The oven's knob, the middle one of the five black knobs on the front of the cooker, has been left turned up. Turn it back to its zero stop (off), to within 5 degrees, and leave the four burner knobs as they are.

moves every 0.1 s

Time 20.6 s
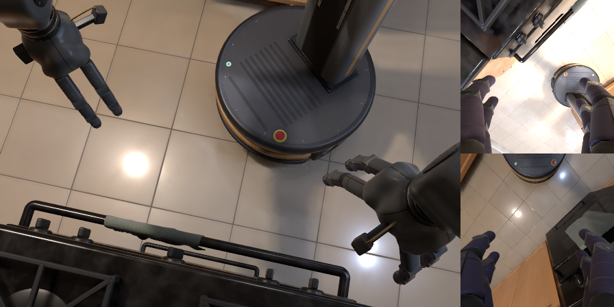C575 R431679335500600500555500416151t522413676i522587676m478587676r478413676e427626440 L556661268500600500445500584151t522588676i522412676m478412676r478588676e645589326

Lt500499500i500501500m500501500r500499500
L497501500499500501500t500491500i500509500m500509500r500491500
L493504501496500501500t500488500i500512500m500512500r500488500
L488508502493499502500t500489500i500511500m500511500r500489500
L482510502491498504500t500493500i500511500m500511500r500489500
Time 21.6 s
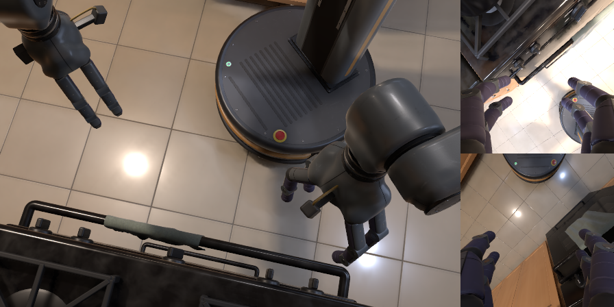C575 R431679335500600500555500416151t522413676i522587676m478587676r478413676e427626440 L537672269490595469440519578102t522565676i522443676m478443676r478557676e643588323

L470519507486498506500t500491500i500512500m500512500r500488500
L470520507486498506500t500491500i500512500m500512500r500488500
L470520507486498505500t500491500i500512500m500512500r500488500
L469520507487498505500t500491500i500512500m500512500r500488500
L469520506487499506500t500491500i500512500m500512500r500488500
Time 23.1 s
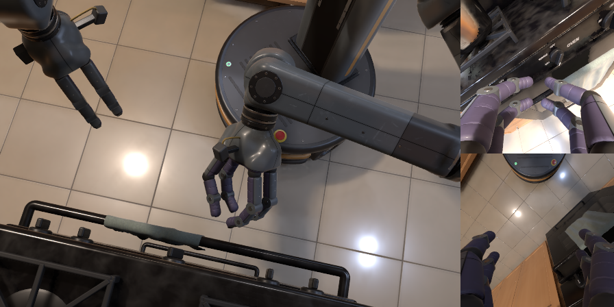C575 R431679335500600500555500416151t522413676i522587676m478587676r478413676e427626440 L501694274478560423428543554025t522524675i522480674m478480674r478520674e615647286

L490507501495499502500e488524501
L490507501494499502500e486512497
L490506502495500502500r500502500e484500494
L492504503e486492493
L495503503498500501500e489488492
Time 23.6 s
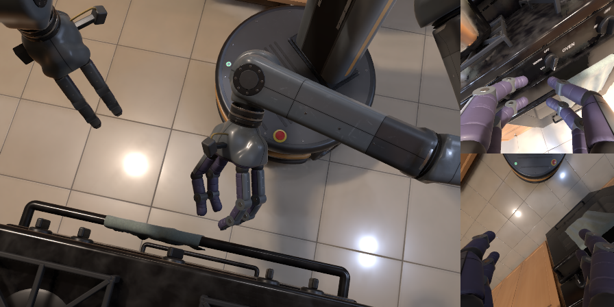C575 R431679335500600500555500416151t522413676i522587676m478587676r478413676e427626440 L496697275477553418426545550035t522527676i522473676m478473676r478528676e608652284

L497502501498500501500e490486493
L498502499498500500500e492487494
L498502499499500500500e491487495
L497503501499500501500e490488495
L496503502499500501500e489489495
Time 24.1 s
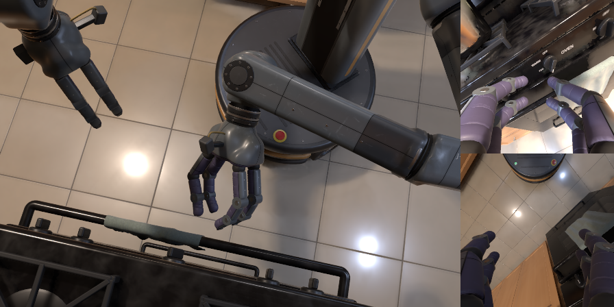C575 R431679335500600500555500416151t522413676i522587676m478587676r478413676e427626440 L494698275476549416425545548035t522527676i522473676m478473676r478528676e602645280

L496502501499500500500e488488495
L498502499498499500500e488488495
L497503500498499501500e488487494
L496503501499500501500e488489496
L496502501499500500500e488489496
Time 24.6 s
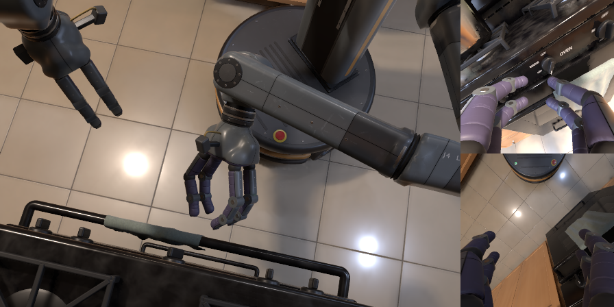C575 R431679335500600500555500416151t522413676i522587676m478587676r478413676e427626440 L492700275476546415424546546035t522527676i522473676m478473676r478528676e596639278

L497502501498500500500e487488496
L497502500498499501500e484488497
L493506500496499502500e472482495
L489507498494499502500e461478496
L488507498493499502500e457478498
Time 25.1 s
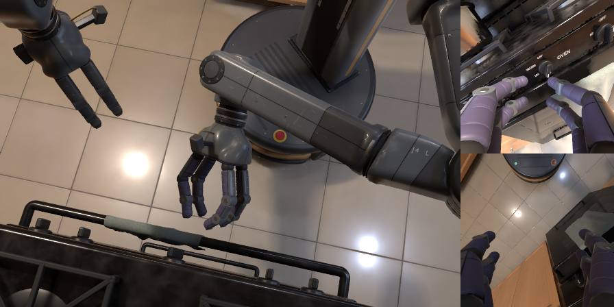C575 R431679335500600500555500416151t522413676i522587676m478587676r478413676e427626440 L488702274476538411422547541035t522527676i522473676m478473676r478528676e582630276

L487509498492498503500e451481501
L484510496489498504500e439483506
L482511494487498504500e435487511
L483511492487498504500e441491514
L485509491488498504500e449497516
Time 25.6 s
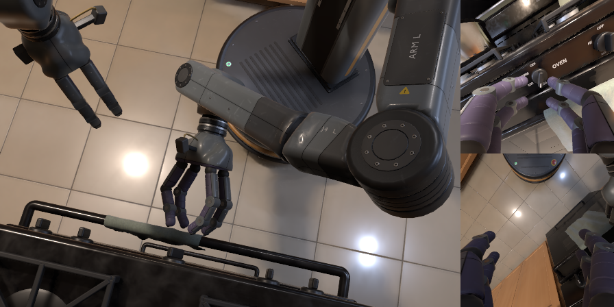C575 R431679335500600500555500416151t522413676i522587676m478587676r478413676e427626440 L479706270477515404417549527035t522528676i522473676m478473676r478528676e551622280

L488507491489498504500e459501515
L492506492491498504500e469503513
L494503493493499503500e480503509
L497502495496500501500e488501506
L499501498498500501500e491498505
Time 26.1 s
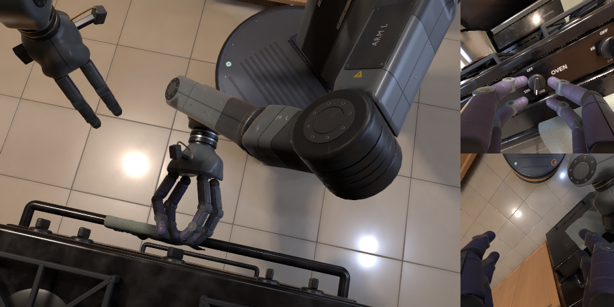C575 R431679335500600500555500416151t522413676i522587676m478587676r478413676e427626440 L476708266479500402414548519035t522528676i522473676m478473676r478528676e536623286

L500500500e495497503
Le497498502
hold
hold
L499500494500500499500t500496500i500504500m500504500r500496500e496494503
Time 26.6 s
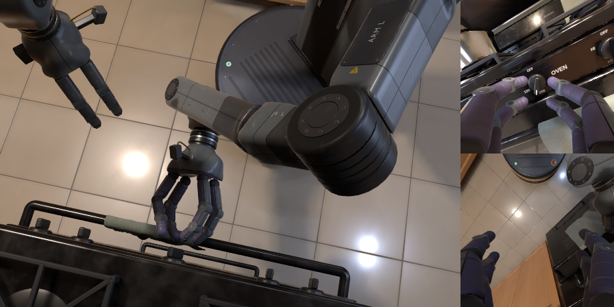C575 R431679335500600500555500416151t522413676i522587676m478587676r478413676e427626440 L476708266479500402414547519035t522527676i522473676m478473676r478528676e534622287

L498500488t500495500i500506500m500506500r500495500e492490506
L497499486500499499500t500495500r500495500
L498500487500499498500t500495500i500506500m500506500r500495500
L499500490t500495500i500506500m500506500r500495500
L500499494t500495500i500506500m500506500r500495500
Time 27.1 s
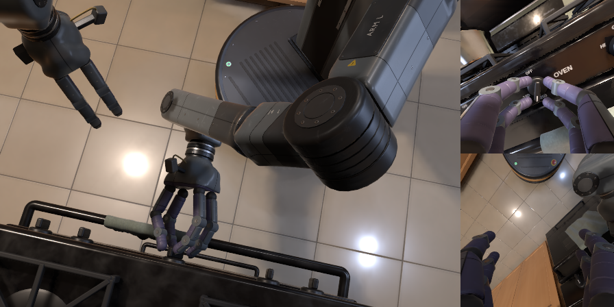C575 R431679335500600500555500416151t522413676i522587676m478587676r478413676e427626440 L475708259480500402415549518018t522519676i522482676m478482676r478520676e533618288

L500499498t500495500i500506500m500506500r500495500
Lt500495500i500506500m500506500r500495500
Lt500495500i500506500m500506500r500494500
Lt500500499i500503500m500501500r500494500
L500500500t500495498i500507497m500507497r500494498
Lt500486494i500519491m500520491r500483492
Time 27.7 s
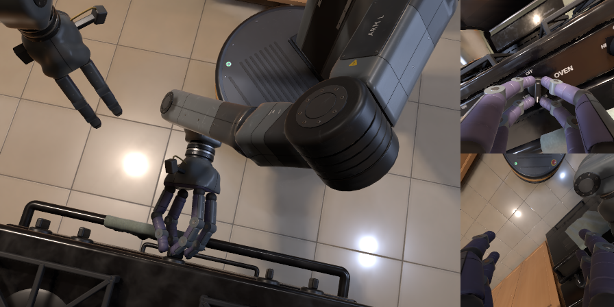C575 R431679335500600500555500416151t522413676i522587676m478587676r478413676e427626440 L475708259480500402415549518009t522515676i522487677m478487677r478514677e533618288

Lt500478490i500530484m500531484r500472485
Lt500477488i500533481m500534481r500468482
L500500501500500498500
L500500501498500488500r500469483
L500500501495500476500t500478489e492494506
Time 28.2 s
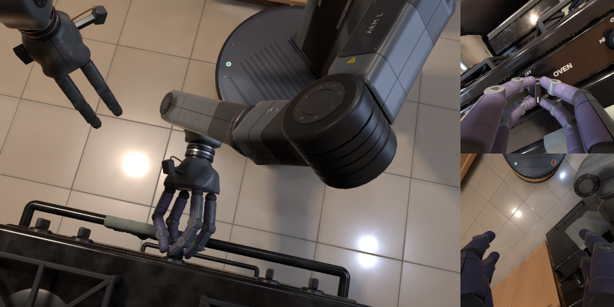C575 R431679335500600500555500416151t522413676i522587676m478587676r478413676e427626440 L475708259480500402422560516005t522512675i522488676m478490676r478514676e532617289

L500500501492500464500m500531482e496497503
L500500501491500456500e500499500
L500500501490500452500e500499500
L500500501490501452500e499499501
L500500501490501452500e499498501
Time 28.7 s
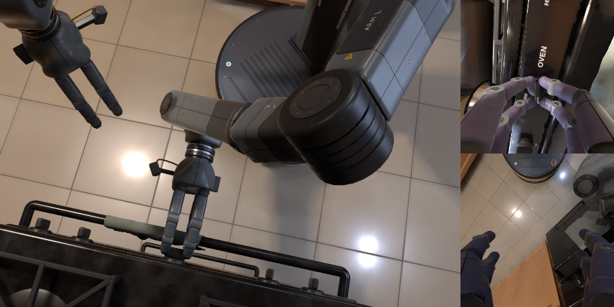C575 R431679335500600500555500416151t522413676i522587676m478587676r478413676e427626440 L475708259479500402493600501005t523512675i522487676m478490676r478514676e531617290

L499500501490500451500e500499500
L499500501490500451500e500499500
L499500501490500452500e498501501
L499500501490500451500e500500500
L499500501490501451500e499500501
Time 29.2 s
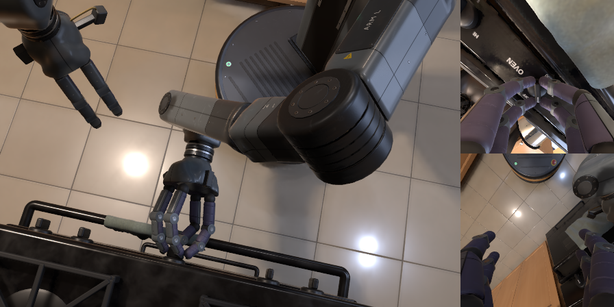C575 R431679335500600500555500416151t522413676i522587676m478587676r478413676e427626440 L474708259480500402574565485005t523512675i522487676m478490676r478514676e531617290

L500500501490501452500e499499501
L500500501490500452500e498501501
L499500501491500457500e498501501
L499500501493500466500t499480490i500534481m500530483r500467482e500500500
R500500501 L500500501495500476500e500500500
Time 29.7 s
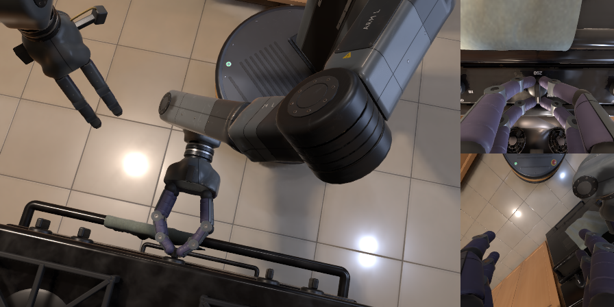C575 R431679335500600500555500416151t522413676i522587676m478587676r478413676e427626440 L474708259480500402598494480005t522512675i522487676m478490676r478514676e530616290

L500500501497500484500
L500500501498500491500e500500500
hold
Lt499482491m500526485
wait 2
L500500502t500491496i500519492m500514493r500481492
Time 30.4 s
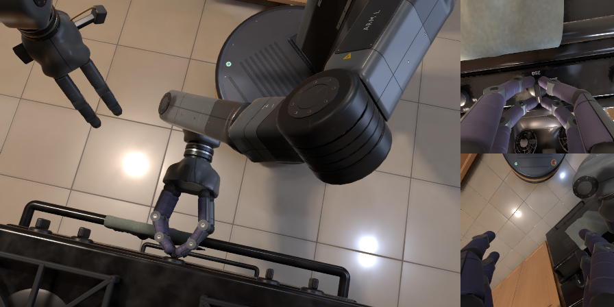C575 R431679335500600500555500416151t522413676i522587676m478587676r478413676e427626440 L474708259480500402597484480005t523511675i522486676m478492675r478516676e531617290

Lt500499500i500501500m500501500r500499500
L501500503t500501500i500499500m500499500r500501500
L501500504t500502500i500498500m500497500r500502500
L502500507t500503499i500497499m500497499r500502499
L503500513t500508500i500493499m500489500r500506499
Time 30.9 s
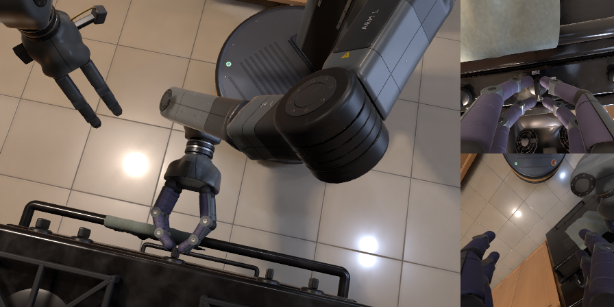C575 R431679335500600500555500416151t522413676i522587676m478587676r478413676e427626440 L475708261480500402596483480013t523514675i522482676m478488675r478520676e530617290

L504500521t500517500i500485499m500481500r500514499
L504500528t500523501i500479500m500475501r500521500e485499510
L502500535500500500500t499523501i500478500m500475501r500521500e476497518
L499499541m500483500r500513500e469496525
L497499540i500493500e468496529
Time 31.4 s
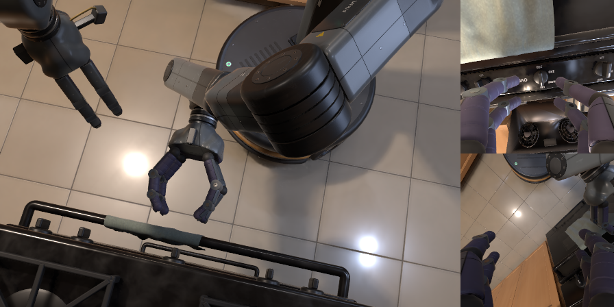C575 R431679335500600500555500416151t522413676i522587676m478587676r478413676e427626440 L476708280479500402596483479068t522544676i522457676m478457676r478544676e520616298

L496500535e469495532
L497500525e477495526
L497499516e485496518
L499500508e492498510
Le497500504
